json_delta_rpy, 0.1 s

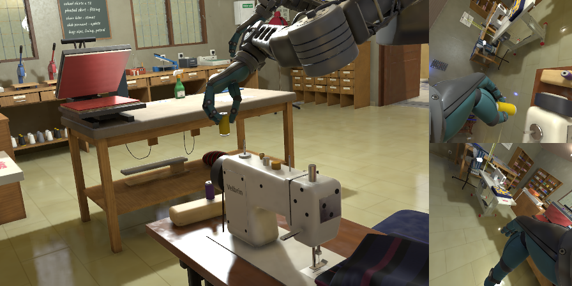R 500 -274 1197, 0 0 -100, 100 0 0, 96, tips 15 -12 123, 21 106 124, 4 106 125, -13 107 122. L 462 275 1067, -7 41 -91, -97 -23 -3, 19, tips 14 -28 124, 21 -62 126, 4 -62 125, -12 -55 122. Base. Camera 183 1304 1268, 28 -93 -24, -96 -27 -8

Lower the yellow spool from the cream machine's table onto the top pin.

{"left": {"position": {"x": -13.2, "y": -0.7, "z": 3.5}, "rotation": {"roll": 0.8, "pitch": 0.3, "yaw": -2.4}, "grip": 0.05}}
